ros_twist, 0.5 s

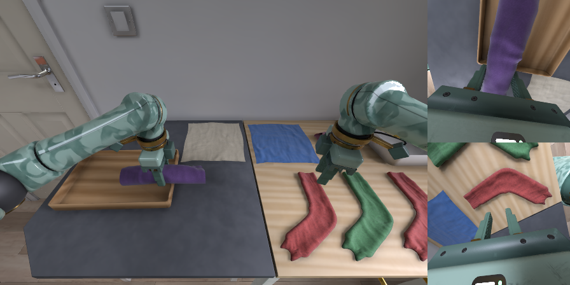R 473 -286 135, 1 0 -100, -94 33 -1, 30. L 508 147 95, -1 0 -100, 100 -1 -1, 52. Base. Head 0 42. Camera 192 0 501, 74 0 -67, 0 -100 0

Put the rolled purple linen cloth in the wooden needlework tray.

right_twist: {linear: {x: 0.000, y: 0.000, z: 0.000}, angular: {x: 0.00, y: 0.00, z: 0.00}}
right_gripper: {position: 0.030}
left_twist: {linear: {x: -0.003, y: 0.134, z: 0.000}, angular: {x: 0.00, y: 0.00, z: 0.00}}
left_gripper: {position: 0.047}
cmd_vel: {linear: {x: 0.000, y: 0.000}, angular: {z: 0.000}}
head: {pan: 0.00, tilt: 0.00}
